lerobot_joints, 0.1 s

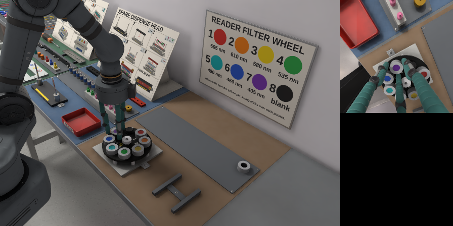R joints -28 59 18 127 -10 41 56, 443 -72 54, 1 0 -100, 99 -13 0, 44. Torso joints 729. Base. Camera -197 -570 705, 73 35 -59, 44 -90 3
{"j1.pos": -27.6, "j2.pos": 58.7, "j3.pos": 17.7, "j4.pos": 127.3, "j5.pos": -9.8, "j6.pos": 40.5, "j7.pos": 55.6, "grip.pos": 34, "t1.pos": 729.4, "forward.pos": 0.0, "left.pos": 0.0, "turn_left.pos": 0.0}

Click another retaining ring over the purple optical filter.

{"j1.pos": -27.3, "j2.pos": 58.2, "j3.pos": 16.7, "j4.pos": 126.8, "j5.pos": -10.5, "j6.pos": 42.4, "j7.pos": 55.4, "grip.pos": 36, "t1.pos": 729.4, "forward.pos": 0.0, "left.pos": 0.0, "turn_left.pos": 0.0}
